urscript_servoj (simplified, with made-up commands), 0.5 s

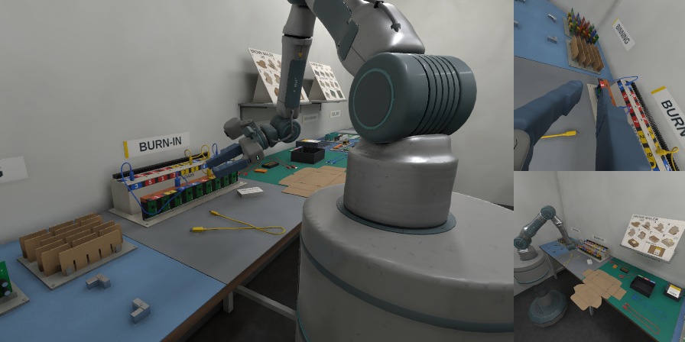R joints 39 45 120 84 67 -10, 530 -114 977, 59 70 -41, 80 -44 41, 28. Torso joints 244. Base. Camera -19 468 1177, 54 -80 -27, -83 -56 0
servoj([0.6808, 0.7823, 2.0886, 1.4731, 1.1633, -0.1731])
rq_move(175)
set_torso([0.244])
set_base([0.000, 0.000, 0.0000])

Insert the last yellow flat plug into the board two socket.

servoj([0.5496, 0.9700, 2.3033, 2.0040, 1.2390, -0.2701])
set_base([0.000, 0.000, -0.0001])
